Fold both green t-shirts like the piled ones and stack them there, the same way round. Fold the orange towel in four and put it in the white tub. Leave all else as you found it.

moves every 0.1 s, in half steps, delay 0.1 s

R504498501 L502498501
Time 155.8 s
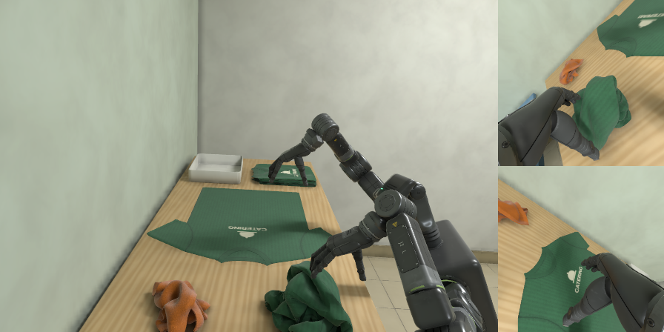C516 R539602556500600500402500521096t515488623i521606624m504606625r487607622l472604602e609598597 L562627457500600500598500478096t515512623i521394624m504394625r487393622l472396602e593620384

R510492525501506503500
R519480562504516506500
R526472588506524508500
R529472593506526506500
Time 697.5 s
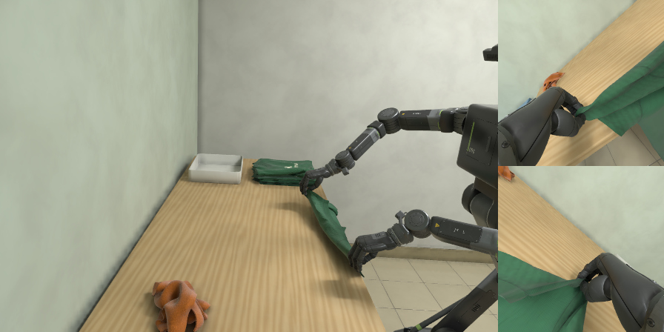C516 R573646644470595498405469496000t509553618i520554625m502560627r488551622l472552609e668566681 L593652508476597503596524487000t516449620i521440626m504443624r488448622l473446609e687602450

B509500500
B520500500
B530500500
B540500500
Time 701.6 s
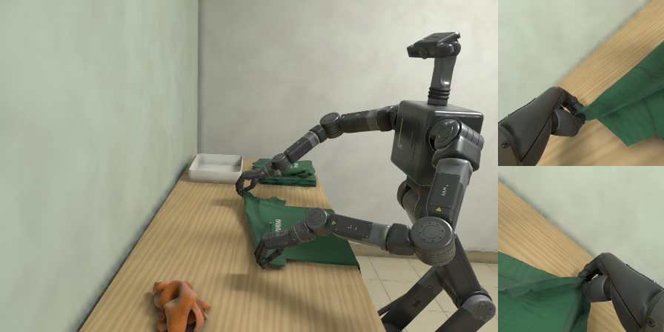C516 R500652648463593499407463497000t509553618i520553625m502560628r488551622l472552609e602574679 L519655511474597503596526488000t516450620i521440626m504443624r488448622l473446609e619604459

R463518502500502511500 L461510501501500504500
R468518501500500511500 L463508502501500504500
R468518501500500511500 L468512501
R470518500500500511500 L468510500501500504500
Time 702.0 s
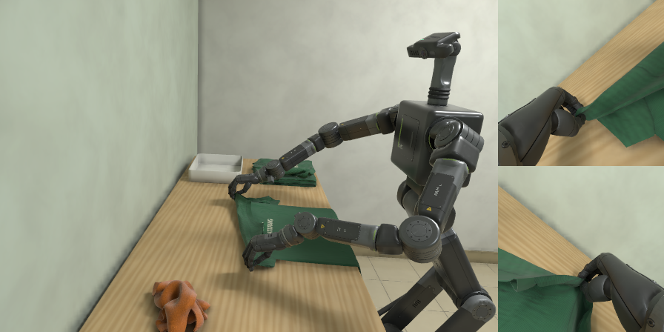C516 R491656648457590499410457498000t509553618i520553625m502560628r488551622l472552609e600584671 L511658512472596504595528488000t516450620i521440626m504443624r488448622l473446609e614606465

R470516500500500511500 L470510502501500504500
R472516501499502510500 L472508501t504476486
R484512503t509513493i500487494m502487493r500501500l500501500 L480504502499500502500t503484492i499520492m500506498r500498500l500498500
Rt507496502i501496498m502493496r500504500l500505500 Lt500501500i500510497m500502500r500496500l500496500
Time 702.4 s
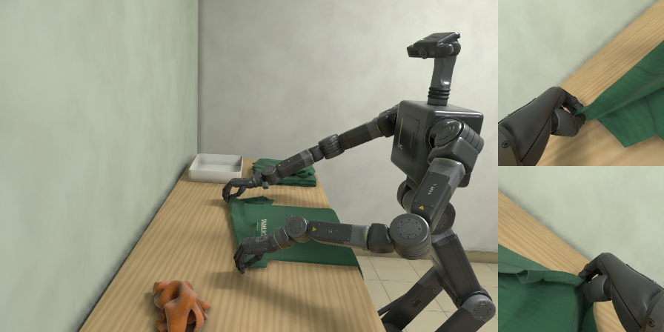C516 R485660648451587498413451498000t509553618i520553625m502560628r488551622l472552609e599595661 L504661512470595504595530489000t516449620i521440626m504443624r488448622l473446609e610607469

R502494501501500503500t506484506i501503501m502497498r500507499l500506500 Lt499513504i500503499m500500501r500494500l500494500
Rt506482506i500505501l500506500 L503496499t499515504i500503499m500499501
R502496501t508479507i500506501m502496497r500505499l500504500 Lt499516505
Rt507484504i500505500m501499498r500503500l500503500 Lt500511502i500499499m500497500r500497500l500497500
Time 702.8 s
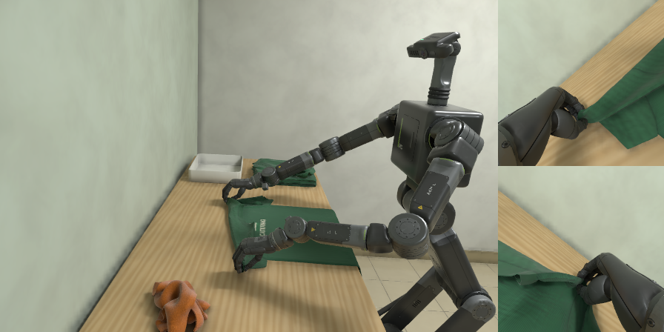C516 R484660648450587499413450498002t513540623i521557625m504558626r488558621l472559609e599597659 L504661512470595504594531488003t515461624i521443626m504443625r488442622l473441609e609607470

Rt501493501i500504500m500503500r500503500l500504500 Lt500505500i500497499m500496500r500496500l500496500
R500496500t498499499i500502500 Lt500501499i500497500m500497500r500497500l500497500
Rt498503499
Rt499501499i500502500m500503500r500503500l500503500 Lt500502500i500496501m500497500r500497500l500497500
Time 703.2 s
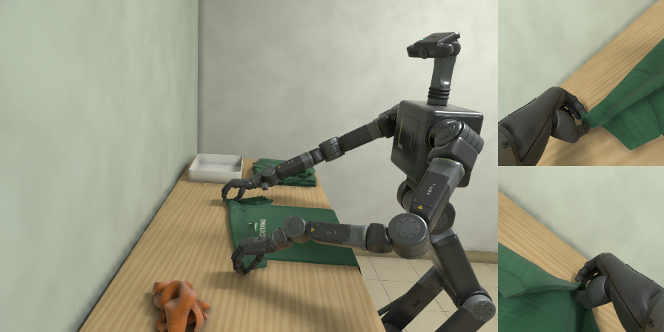C516 R484660649450587499413450498014t516531625i521561625m504560625r488561621l472563609e599597658 L503661512470595504594531488013t515468624i521440625m504439625r488439622l473437609e609607470

Rt500498500i500503500m500504500r500504500l500504500 L500498500i500496500m500497500r500497500l500497500
R502496501m500503500 Lr500497500l500497500
L500496500
Rt500497500i500502500m500502500r500502500l500502500 Lt500503500i500498500m500497500r500497500l500497500
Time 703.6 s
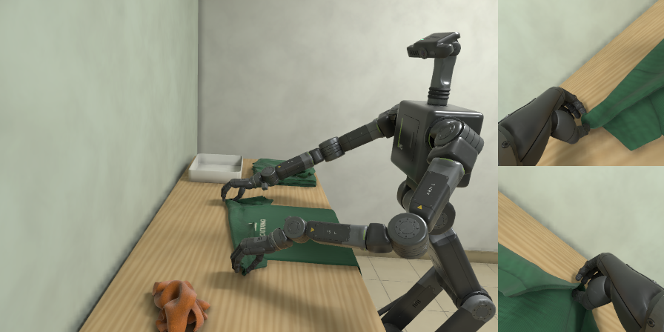C516 R484660649450587499413450498018t515530624i521564625m504564625r488564621l472566609e599597658 L503661512470595504595531488018t515470624i521436625m504437625r488436622l473434609e609607470

Rt500497500i500503500m500503500r500503500l501503500 L501496498t500504500i500497500m500496500r500497500l500497500
R500496500t500497500i500503500m500503500 Lr500497500l500497500
hold
Rt500498500i500502500m500502500r500502500l500502500 Lt500502500i500497500m500498500r500498500l500497500
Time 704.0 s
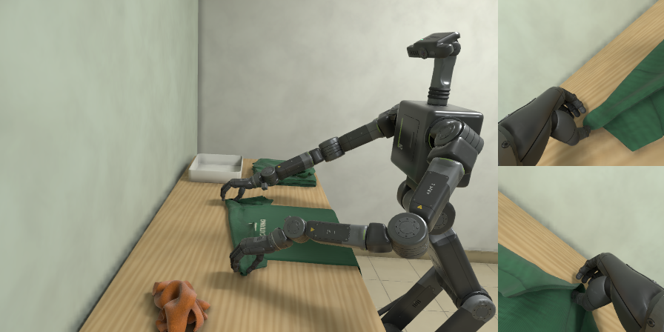C516 R484660649450587499413450498024t515527624i521566625m504567625r488567621l473569609e599597658 L503660512470595504594531488025t515473624i521433625m504433625r488433622l473431609e609607470

Rt500496500i500504500m500504500r500503500l500504500 L500498500t500503500i500496500m500497500r500497500l500497500
R502496501m500503500 Li500497500l500497500
Ri500502500l500502500
R501492498t500498500i500502500m500502500r500502500l500502500 L502494501t500503500i500498500m500498500r500497500l500498500
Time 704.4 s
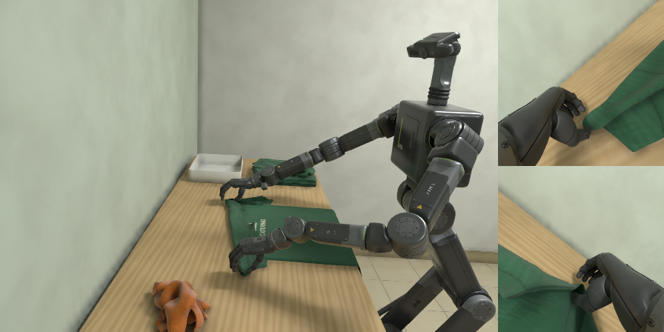C516 R484660649450587499413450498031t515524624i521570625m504570625r487570621l473573609e599597657 L503660512470595504595531488031t515476624i521430625m504430625r488430622l473428609e609607470

R502478494t500497500i500503500m500503500r500504500l500503500 L504484501500498500500t500504500i500497500m500497500r500496500l500497500
R508466496499502496500 L508472501499498497500r500497500
R515462501501502492500t500497500i500503500m500503500r500503500l500503500 L510464501499498496500t500503500i500497500m500497500r500497500l500497500e493482485
R518458502501502490500t500496500i500504500m500504500r500503500l500504500 L509458503500498494500t500504500i500496500m500496500r500497500l500496500
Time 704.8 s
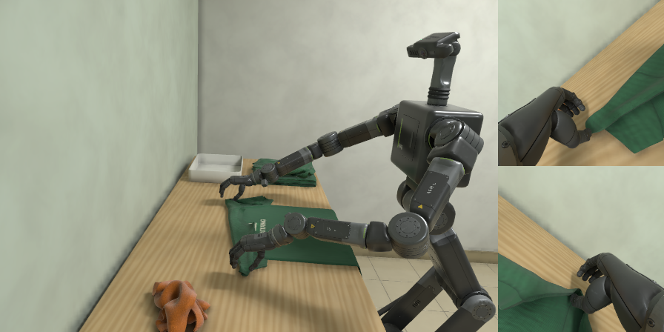C516 R484656648452587499413452499037t515521624i521573625m504573625r487574621l473576609e598592662 L504657512471596503595529489037t514479624i521427625m504427625r487426622l472425609e609606469

R520454498500504489500i500503500l500503500 L509454503500496494500r500497500
R518450498500504489500t500494500i500505500m500505500r500505500l500505500e486422527 L509452503500496494500t501505500i500495500m500495500r500495500l500495500
R516456497499502491500e489432519 L510456501499498496500
R511472500t500497500 L506472500
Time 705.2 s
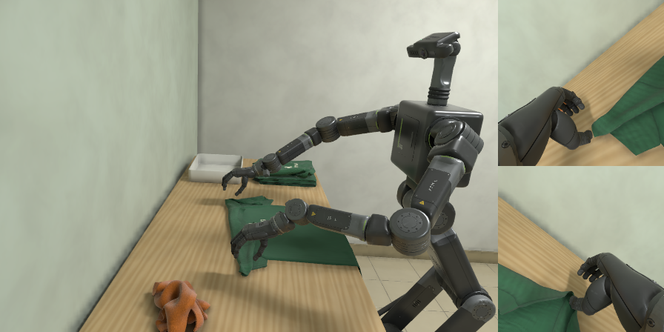C516 R488646648458591501409458501046t515516624i521578625m504578626r487578621l473580610e596577670 L505648512475597502596525492046t515484624i521422625m504422625r487422622l472420609e607602466

L504492501499500497500
R503496499501500498500 L502498501
hold
R501496498500500500500
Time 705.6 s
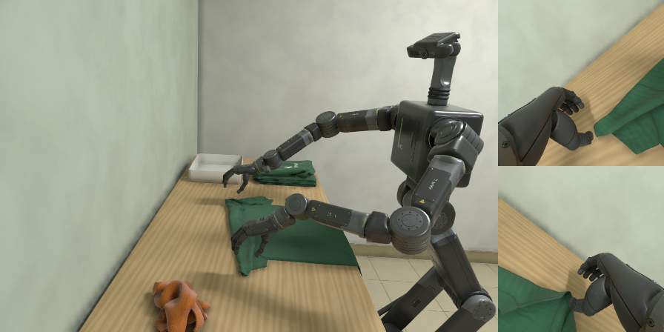C516 R489645648460591501409460501050t515514624i521579625m504579626r487580621l473582610e595572672 L506646513476597502597524491050t515485624i521421625m504421625r487420622l472419609e607601465

R503498499
R530500498499500496500 L520498515501500498500
R571502497501502485500 L542500536500498494500
R598502498498502480500 L559502550500498489500
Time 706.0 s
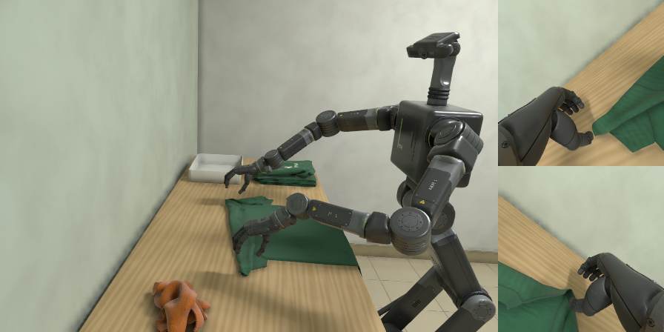C516 R493645647462592501408462501050t515514624i521579625m504579626r487580621l473582610e596571673 L508646514477597502597523492050t515485624i521421625m504421625r487420622l472418609e607601465

R607502497499502478500e534454548 L564502554500498487500
R605504497500502477500e532456541 L564502554498498487500
R602504493500502477500e529462533 L561502551498498487500
R602508493500502477500e533470533 L559504550500498487500
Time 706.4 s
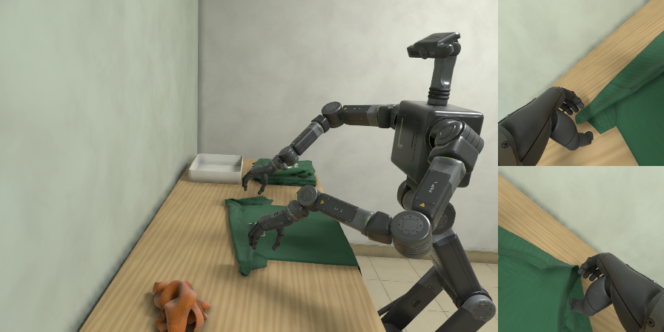C516 R515646647476597501403476503050t515514624i521579625m504579626r487580621l473582610e603562683 L522647526486599501599514493050t515485624i521421625m504421625r487420622l472418609e609604467

R601506495499502478500 L559504550500498489500
R603504496499500478500e541488534 L562504552498498489500
R603506496500500477500e542492532 L562502552498498487500
R582518495500500483500e531502521 L551514541
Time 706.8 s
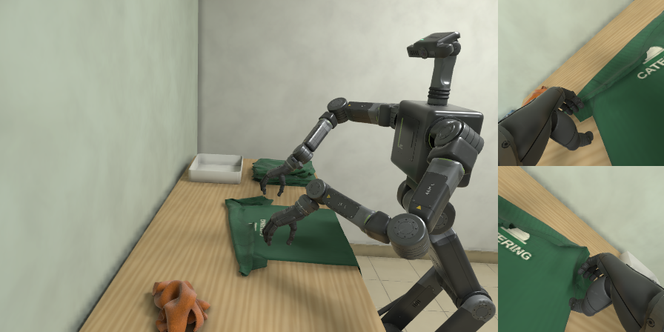C516 R537648646492600500400492504050t515514624i521579625m504579626r487580621l473582610e611558690 L534648537494600500600506495050t515485624i521421625m504421625r487420622l472418609e609608471

R550534496e513516507 L535534527
R529548495 L528550516
R521548495 L523550512
R516540497 L518542509
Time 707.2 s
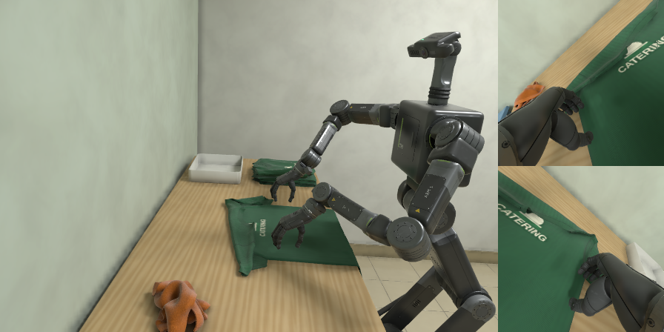C516 R547656645497600500400497504050t515514624i521579625m504579626r487580621l473582610e615561693 L542656542497600500600503495050t515485624i521421625m504421625r487420622l472418609e612612475

R509530499 L509530503e506506500
R503524497 L503524499
R501522498 L501522496
R501514498 L503516499
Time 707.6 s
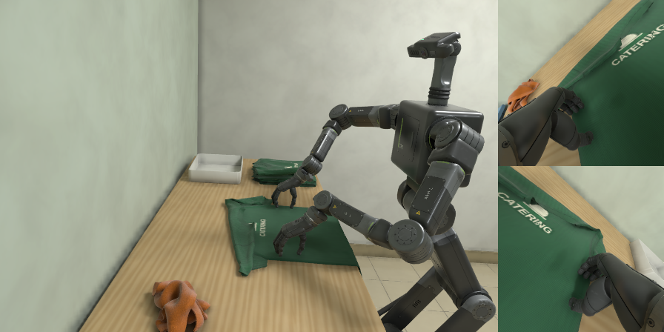C516 R548663645497600500400497505050t515514624i521579625m504579626r487580621l473582610e615566692 L543663543497600500600503495050t515485624i521421625m504421625r487420622l472418609e614614476

hold
Rt501502500i500499500m500499500r500497500l500498500 Lt500498500r500503500l500503500
R502504501t501508500i500496500m500498500r500494500l500494500 L501504498t500493500i500503500m500502500r500506500l500506500
Rt502514498i500493499m500496499 Lt501488499i499506500m500503500
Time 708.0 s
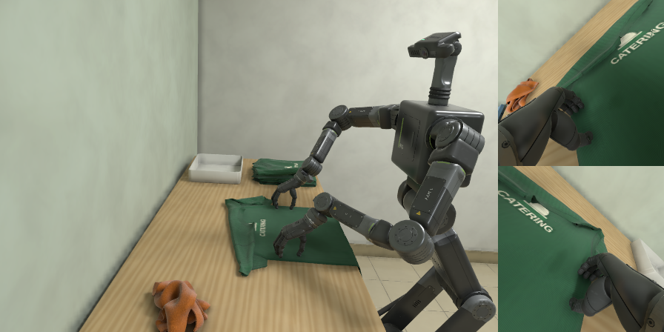C516 R549664645497600500400497504049t514515624i521579625m504579625r487578621l473581609e614567691 L544664543497600500600503495049t515485624i521421625m504421625r487421622l472420609e614614476

Rt502516498i500492499m500496499r500496500l500495500 Lt501484498i499508499m501504499
Rt502519497i499491499m500494499r500497500l500496500 L499504497500500500500t502481496i500510499m501506499r500503500l500502500
Ri499493499m500494499r500496500l500496500 Lt501485497i500508499m500506499r500504500l500503500
Rt500505499i500496500m500495500r500495500l500495500 Lt500494499i500504500r500505500l500504500
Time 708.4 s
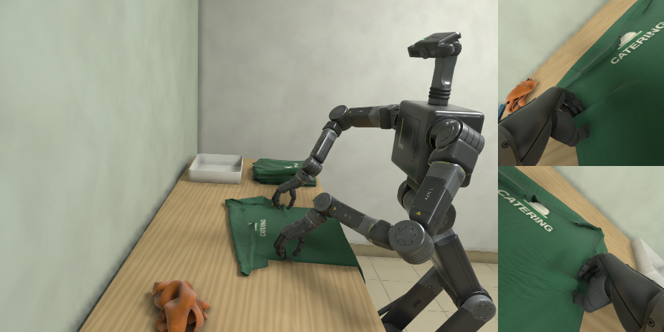C516 R549664645497600500400497504025t516531622i521570624m504574624r487573621l473574610e614567691 L544664543497600500600503495026t516469622i521430625m504426624r487427622l472425609e614614476

Rt499499501m500496500r500494500l500495500 Lt499502501m500503500r500505500l500506500
Rt499495502r500495500l500495500 Lt499505502r500505500l500505500
Ri500501501 Lt499505502m500502501l500504500
Rt499495501r500499500l500499500 Lt500505502i500499501m500501501r500501500l500501500
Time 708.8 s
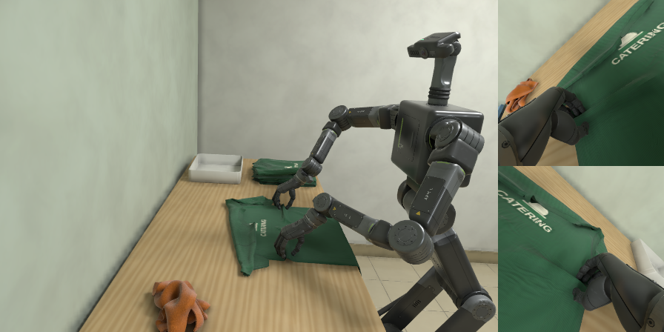C516 R548664645497600500400497504020t516533623i521567624m504569624r487566621l472568610e614567691 L543664543497600500600503495022t516467622i521432625m504429624r487433622l472431609e614614476

Rt499492502i500503501m500502501r500504500l500504500 Lt500507502i500498501m500499501r500497500l500497500
Rt499490502i500505501m500503501r500507500l500507500 Lt500510501i500496500m500498500r500494500l500494500
Rt499490501i500505500r500507500l500507500 Lt500510501i500496500r500494500l500494500
Rt500490501i500504500m500502500 Lt500510501i500496500m500498500
Rt500490501i500503500 Lt500508501
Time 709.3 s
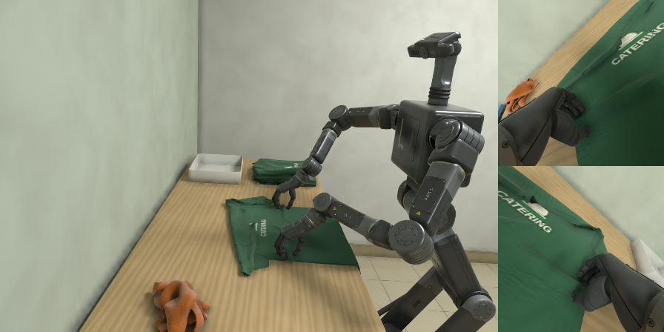C516 R548664645497600500400497504029t515527624i521571626m504571625r487572621l472574610e614567691 L543664543497600500600503495030t515474624i521429625m504428625r487429622l472427609e614614476

Rt500491501i500501500 Lt500508501i501498500
Rt500495501i500499500m500499500r500499500 Lt500504501i501500500m500501500r500502500l500501500
Rt500502500i500498500r500494500l500494500 Lt500499500r500505500l500505500
Rt501511498i500495499m500498499 Lt501490498i499505499m500502499
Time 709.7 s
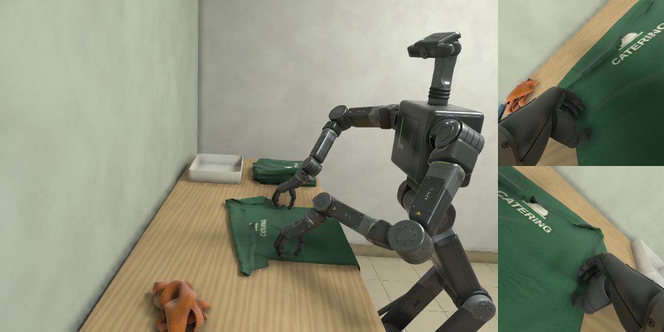C516 R548664645497600500400497504036t515522624i521573625m504572625r487573621l472575610e614567691 L543664543497600500600503495036t515478624i521427625m504427625r487427622l472425609e614614476

Rt501518496i500492498m500496499 Lt501481496i499509499m500504499
Rt502517496i500492498 Lt502479495i499510498m500505499
Rt502517495i500491498m500495499r500499500l500499500 Lt502478493i500512498m500507499r500502500l500502500
Ri500492498m500495499r500497500l500497500 Li500510498m500506499r500504500l500503500
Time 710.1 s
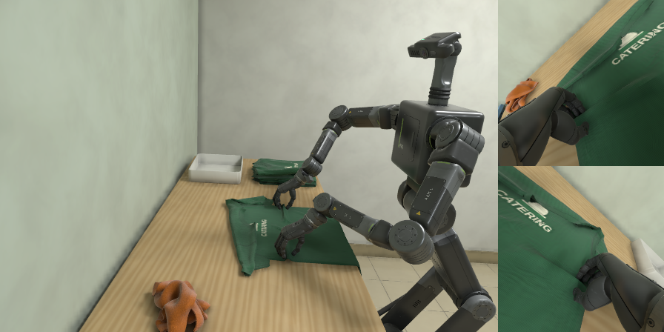C516 R549664645497600500400497504016t516536621i521566624m504569624r487567621l472569610e614567691 L543664543497600500600503495015t516463621i521434624m504431624r487432622l472430609e614614476

Rt500505499i500495500m500496500 L503500499t500496499i500505499r500505500l500505500
Rt499500501r500496500l500496500 Lt499503502i500502500m500502500r500505500l500505500
Rm500498500r500497500l500497500 Lt499505503i500501500m500501501
Rt500503500i500496499m500497500r500496500l500496500 Lt499502502i500502500m500502501r500503500l501503500
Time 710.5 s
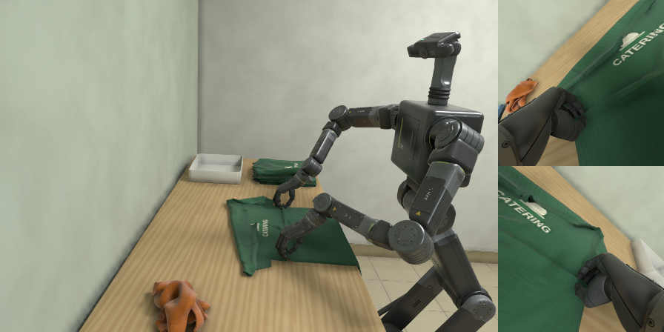C516 R548664645497600500400497504004t517543620i521561624m504565624r487564621l472566610e614567691 L543664543497600500600503495002t517454619i521439624m504437623r487437622l472435609e614614476

Rm500497500 Li500503500
Rt500508497i500494498m500495499r500497500 Lt501494498i500505499m500503499r500502500l500502500
Rt501511496i499491498m500495499l500498500 Lt501491497i500507498m500504499r500502500l500502500
Rt502517492i499488496m500493498r500498500 Lt502486494i499510497m500506499r500502500l500502500
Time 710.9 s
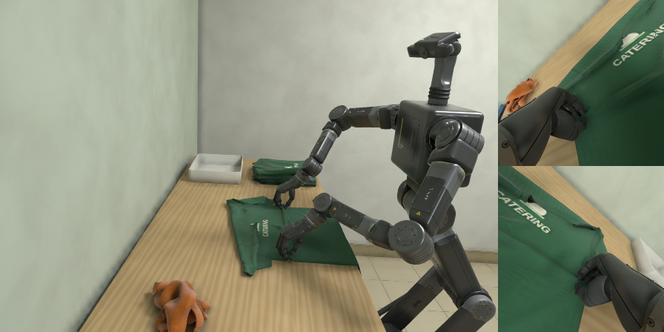C516 R548664645497600500400497504002t517544620i521560624m504562624r487560621l472562610e614567691 L543664543497600500600503495002t516457621i521441624m504439624r487440622l473438609e614614476

Rt502521489i499485494m500493497l500498500 Lt502483492i499512496m500506499r500502500l500502500
Rt503524487i499483493m501491497r500498500l501498500 Lt503478489i499515495m500506498r500502500l500502500
Rr500498500 Lt503476487i500517493m500506497r500502500l500502500
Rt503525486i500482493l500498500 Lt503475486i499518493m500507497r500503500l500502500
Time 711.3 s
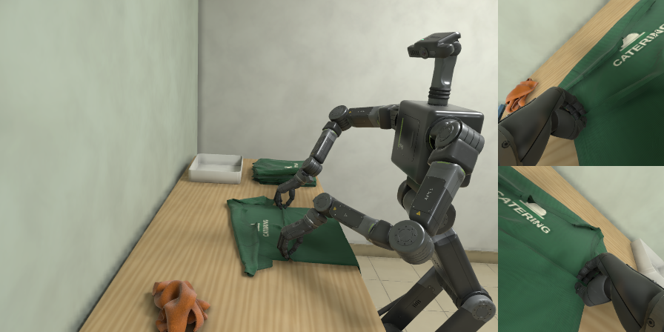C516 R549664645497600500400497504000t517545621i520560624m504560624r487558621l472560610e614567691 L544664543497600500600503495000t516455621i521441624m504443623r487442622l472441609e614614476

Ri500481493m500491497r500498500 Lt503475485i499519492l500502500
Rt503525486l500498500 Lt503475485l500502500
Rt503526485r500498500 Lt504474485i500520492m501507497r500501500
Rt503527485i500480492m500491496l500498500 Ll500501500
Rr500498500 Lr500501500l500501500
Rm501490496 Lm501507497
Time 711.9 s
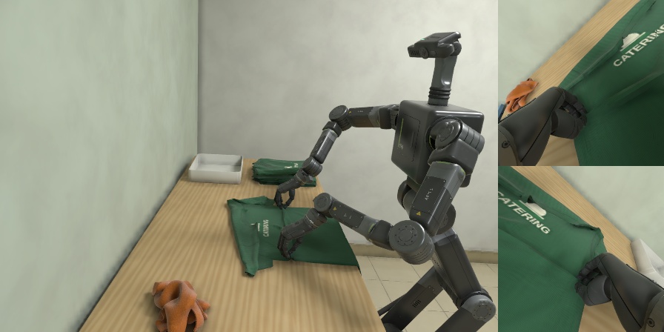C516 R549664645497600500400497504000t516545621i519560625m504558624r487556621l473558610e614567691 L544664543497600500600503495000t517454621i522441625m504444623r487445622l472443609e614614476

Ri499479492
Rt503528485l500499500 Li497520492
Rt503528484r500499500 Lr500501500
Ri499479491m500490496 Lm500507497l500501500
Rt503529484i499478491r500499500l500499500 Li499521491
